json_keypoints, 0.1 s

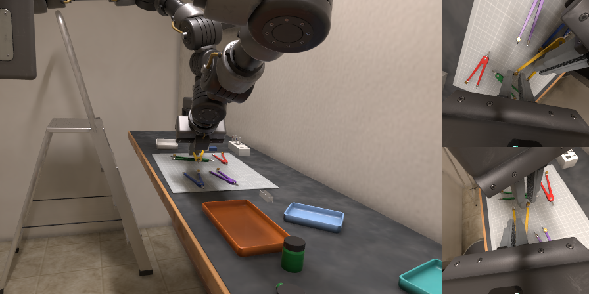R 487 -8 60, 21 72 -67, 96 -27 0, 5. L 530 29 68, 0 0 -100, -99 -11 0, 14. Base. Camera 105 -786 257, 50 84 -21, 87 -50 6
{"right": {"points": [462.3, -93.6, 140.3, 475.3, -4.3, 60.2, 499.0, -11.1, 60.3]}, "left": {"points": [530.5, 29.2, 188.2, 513.6, 27.4, 68.2, 547.3, 31.1, 68.2]}, "base": [0.0, 0.0, 0.000]}

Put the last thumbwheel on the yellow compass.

{"right": {"points": [462.4, -93.4, 140.4, 477.7, -4.8, 60.2, 496.9, -10.3, 60.3]}, "left": {"points": [528.0, 27.6, 188.0, 514.5, 17.2, 68.1, 541.2, 38.0, 68.0]}}
